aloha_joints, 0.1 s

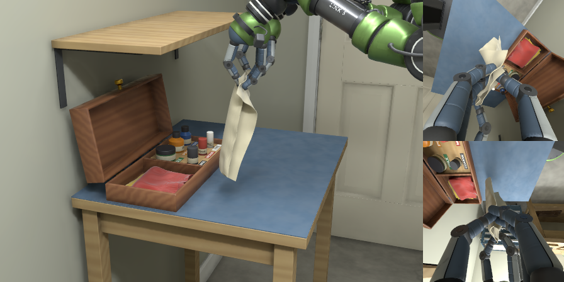R joints -40 -12 125 -15 -64 -132, 395 51 288, 11 39 -92, -99 0 -11, 0, tips 0 -3 144, 12 0 145, -12 9 146. L joints -24 -19 134 -29 -79 -132, 393 138 289, 13 -7 -99, 90 43 9, 0, tips 0 6 145, 12 -4 147, -12 -4 148. Torso joints 839. Base. Camera 86 1276 559, 30 -89 -33, -95 -32 0
[-0.415, -0.336, 2.340, -0.503, -1.376, -2.309, 0.00, 0.000, 0.006, 0.145, 0.012, -0.004, 0.147, -0.012, -0.004, 0.148, -0.700, -0.214, 2.182, -0.269, -1.114, -2.305, 0.00, 0.000, -0.003, 0.144, 0.012, 0.000, 0.145, -0.012, 0.009, 0.146, 0.839, 0.000, 0.000, 0.000]

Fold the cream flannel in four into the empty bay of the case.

[-0.399, -0.383, 2.345, -0.547, -1.237, -2.269, 0.00, 0.000, -0.021, 0.128, 0.012, 0.020, 0.134, -0.012, 0.020, 0.134, -0.748, -0.226, 2.163, -0.392, -1.015, -2.234, 0.00, 0.000, 0.020, 0.128, 0.012, -0.016, 0.135, -0.012, -0.013, 0.135, 0.839, 0.000, 0.000, 0.000]
